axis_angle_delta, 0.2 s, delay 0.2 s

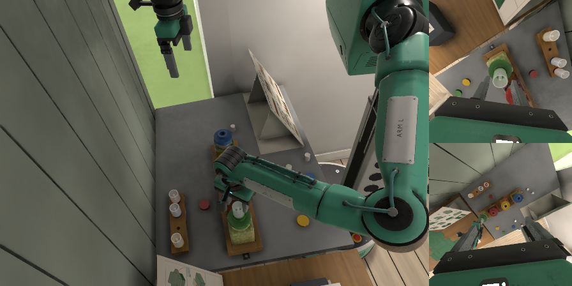R 594 187 613, 0 0 -100, -20 -98 0, 110. L 479 411 233, 0 0 -100, 86 -51 0, 48. Base. Camera 430 874 1062, 11 -65 -75, -99 -2 -13

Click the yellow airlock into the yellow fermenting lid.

right position: -0.1 0.0 0.0
left position: 7.0 1.0 0.7; rotation: -0.67 0.62 -0.41 0.1
base: 0.0 0.0 0.0
